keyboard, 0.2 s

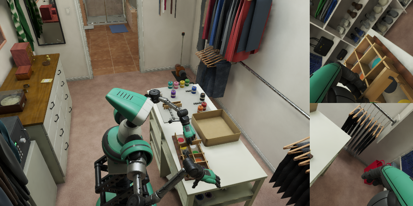R 257 1009 653, 0 100 0, 97 0 24, 96, tips 15 -12 123, 21 106 124, 4 106 125, -13 107 122, -28 104 102. L 250 1190 1110, 25 97 -1, -15 5 99, 0, tips 15 -39 125, 23 -55 125, 5 -53 126, -10 -43 56, -22 -42 51. Base. Camera 1293, 0 60 80, 100 0 0

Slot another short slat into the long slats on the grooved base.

L> f1 i1 e3 x1
